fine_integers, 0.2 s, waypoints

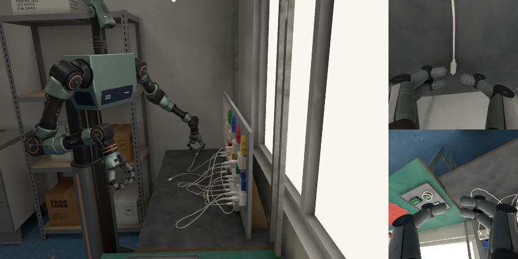R 333 -261 220, 37 0 -93, 0 100 -1, 22, tips 0 -20 129, 12 19 131, -12 19 131. L 218 687 36, -5 25 -97, -99 -17 0, 22, tips 0 20 130, 12 -19 131, -12 -19 131. Base. Camera 1029 -1083 740, -41 87 -27, 91 41 -3
33272,-26052,21964,-19,27574,-69,2214,0,-1992,12948,1152,1941,13058,-1152,1923,13081,21789,68681,3590,-22647,19080,2982,2210,0,2027,12981,1152,-1875,13071,-1152,-1912,13114,0,0,0

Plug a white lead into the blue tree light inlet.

33302,-26104,21938,-61,27580,-178,2227,0,-1983,12908,1151,1918,13046,-1152,1915,13089,21925,68646,1180,-22595,19063,3024,2213,0,2023,13008,1152,-1855,13066,-1152,-1944,13105,-6,-48,-1
